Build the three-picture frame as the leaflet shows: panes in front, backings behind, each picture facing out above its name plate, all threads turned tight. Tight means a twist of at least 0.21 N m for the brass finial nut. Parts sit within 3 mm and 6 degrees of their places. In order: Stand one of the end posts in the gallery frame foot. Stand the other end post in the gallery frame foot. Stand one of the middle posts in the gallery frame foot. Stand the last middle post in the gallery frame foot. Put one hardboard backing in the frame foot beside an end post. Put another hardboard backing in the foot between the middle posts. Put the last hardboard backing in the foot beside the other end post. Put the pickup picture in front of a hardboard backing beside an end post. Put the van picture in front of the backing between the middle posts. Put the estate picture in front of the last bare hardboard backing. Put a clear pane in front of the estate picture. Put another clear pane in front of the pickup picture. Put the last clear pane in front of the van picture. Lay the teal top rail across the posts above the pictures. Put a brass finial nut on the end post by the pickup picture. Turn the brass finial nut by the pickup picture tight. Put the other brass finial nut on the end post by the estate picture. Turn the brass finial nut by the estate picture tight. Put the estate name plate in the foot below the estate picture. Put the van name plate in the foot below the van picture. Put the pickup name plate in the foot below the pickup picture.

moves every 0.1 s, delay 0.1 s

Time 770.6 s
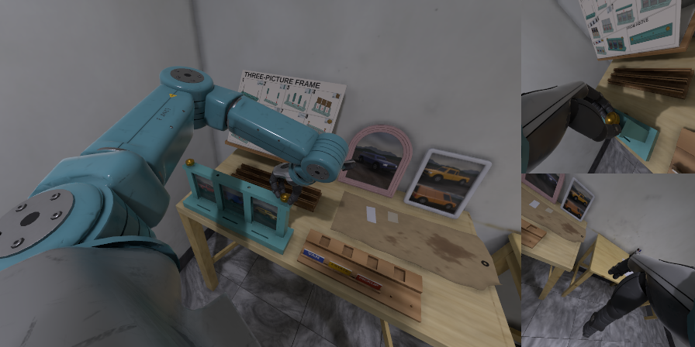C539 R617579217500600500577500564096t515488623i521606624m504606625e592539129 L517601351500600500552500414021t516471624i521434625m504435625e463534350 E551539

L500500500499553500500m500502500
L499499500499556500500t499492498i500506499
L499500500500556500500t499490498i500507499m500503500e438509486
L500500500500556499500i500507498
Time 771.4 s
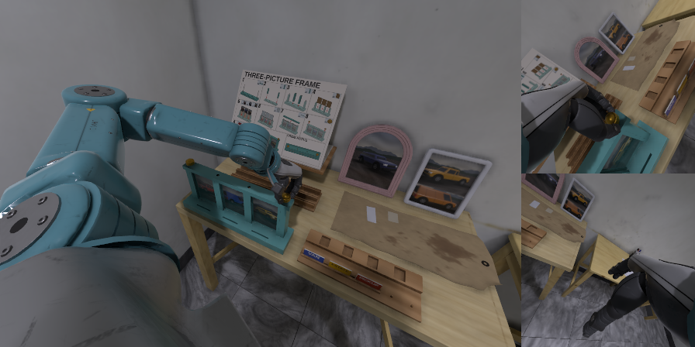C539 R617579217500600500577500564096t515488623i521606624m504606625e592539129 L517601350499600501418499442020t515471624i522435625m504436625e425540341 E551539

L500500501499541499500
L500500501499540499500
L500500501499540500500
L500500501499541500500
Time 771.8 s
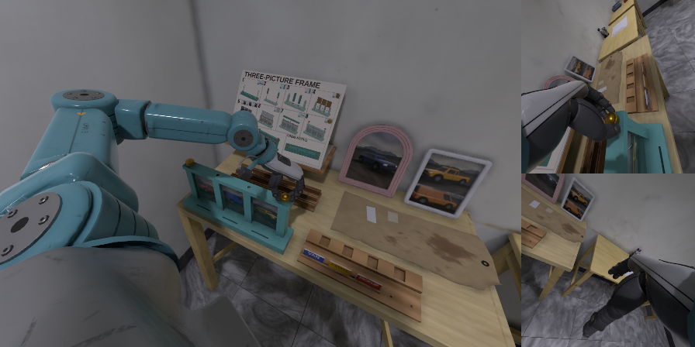C539 R617579217500600500577500564096t515488623i521606624m504606625e592539129 L516601350500600500400500499020t515471624i522435625m504436625e423540340 E551539

L501500501499545500500
L501500500499550500500
L501500500500554500500e544493516
L501500500500556500500
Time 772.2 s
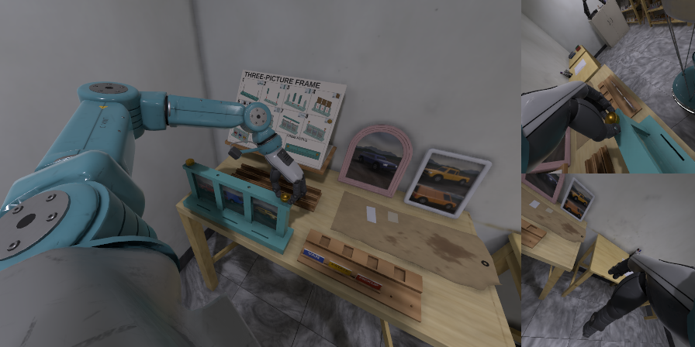C539 R617579217500600500577500564096t515488623i521606624m504606625e592539129 L516601351500600501419500559020t515471624i522435625m504436625e433539345 E551539

L501499500499553501500
L501499499499547501500e547497508
L501499499499534501500
L501499499500517501500
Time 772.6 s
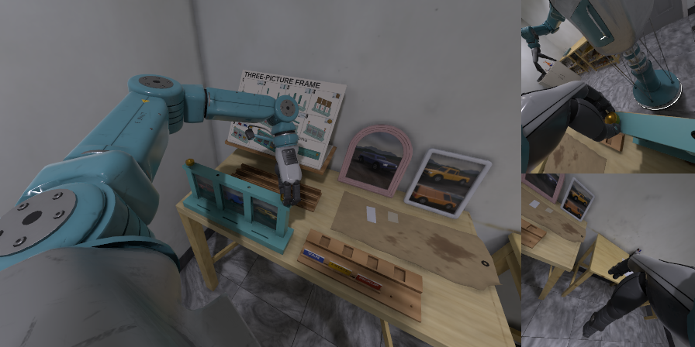C540 R617579217500600500577500564096t515488623i521606624m504606625e592539129 L516601351501600500481500598020t515471624i522435625m504436625e452537350 E551539

hold
Lt500492498i499506499
Lt499494498i499505499m501502499
Lt499495499i499504499
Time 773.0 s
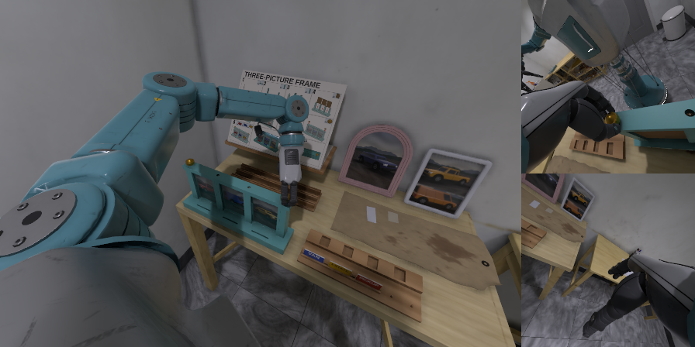C540 R617579217500600500577500564096t515488623i521606624m504606625e592539129 L516601351500600500495500600021t515471624i521435626m504436625e456537350 E551539

L501500499500499500500t500498500i500501500m500501500
L500500499500496500500t500499500i501499500m499499500
L500500500500487500500t500501500i501498500m499498500
L500500500500476500500i500498500m500497500
L500500500500461500500t500502500i500497500m500497500
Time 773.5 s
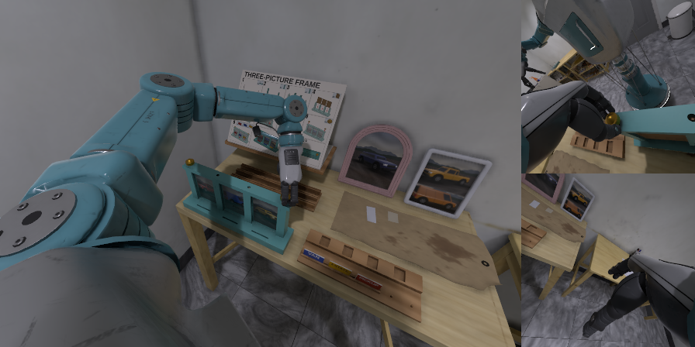C540 R617579217500600500577500564096t515488623i521606624m504606625e592539129 L516601351500600500487500599023t515473625i522434626m503435625e454537350 E551539

L500500500500449500500t500504500i500496500m500496500e454500491
L499500500500444500500i500498500
L499500500500444499500i500499500m500497500
L500500500500448499500i499500500
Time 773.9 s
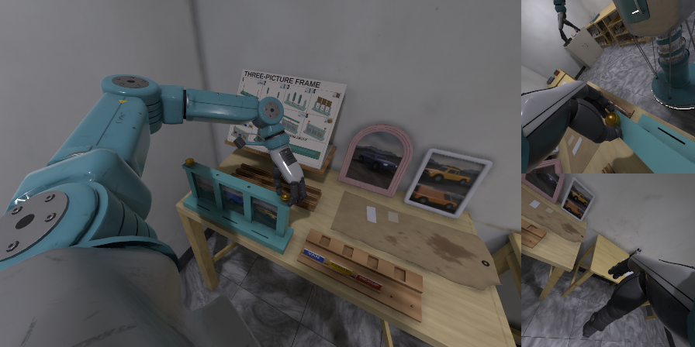C540 R617579217500600500577500564096t515488623i521606624m504606625e592539129 L516601351499600501429499570031t515476625i522430626m503431625e437537346 E551539

L500500500500453499500
L500500499500457499500
L500499499500458499500t500499500
L501499500500459499500
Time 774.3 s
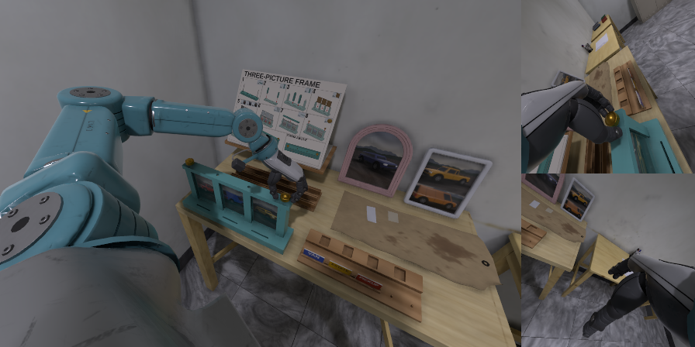C539 R617578217500600500577500564096t515488623i521606624m504606625e592539129 L516601350499600501400499508032t515477625i521430626m504429625e424540340 E551539

L501500500499458500500
L501500500500457500500
L500500501500455500500
L501499501501450499500
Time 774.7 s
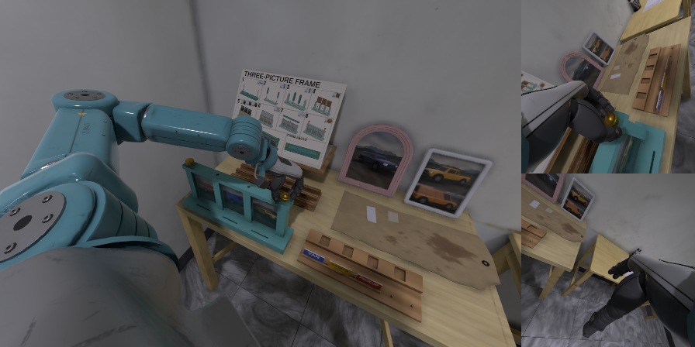C539 R617578217500600500577500564096t515488623i521606624m504606625e592539129 L516601350499600500413499450031t515477625i521430626m504429625e423540340 E551539

L501499501501446499500e545490519
L501500501500443500500
L500500500500443501500e564488516
L500501500500443501500
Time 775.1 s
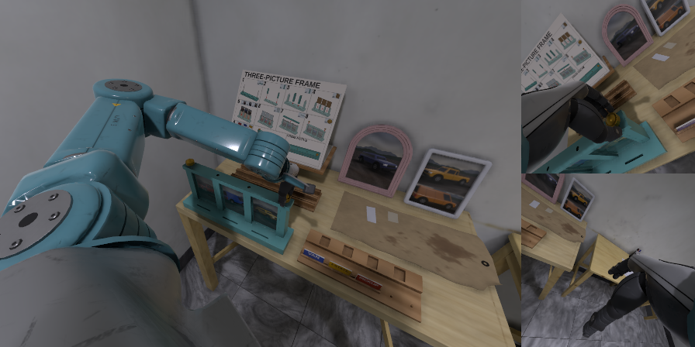C539 R617579217500600500577500564096t515488623i521606624m504606625e592539129 L517601351501600499471500404031t515476625i521430626m504429625e440538347 E551539

L500500501501444501500e555495506
L500500500500449501500
L500500499500458501500e536494499
L500500499499475501500
